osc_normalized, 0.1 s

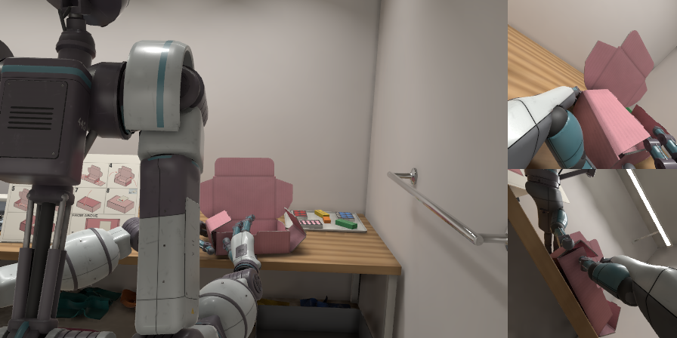R 497 -377 826, 85 -36 -38, 48 27 83, 28, tips 87 108 107, 43 152 141, 7 162 149. L 571 -253 828, 6 -94 -34, -100 -7 1, 119, tips 21 40 133, 29 -158 133, 6 -156 135. Base. Camera -930 -379 1329, 98 1 -17, 2 -100 3

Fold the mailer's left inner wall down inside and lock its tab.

[-0.007, 0.000, -0.011, 0.000, 0.000, 0.000, 0.52, 0.000, 0.000, 0.000, 0.000, 0.000, 0.000, 0.000, 0.000, 0.000, 0.011, 0.017, 0.001, -0.007, -0.002, -0.027, -1.00, 0.000, -0.023, 0.020, 0.002, -0.007, -0.004, 0.000, 0.023, 0.020, 0.000, 0.000, 0.000]
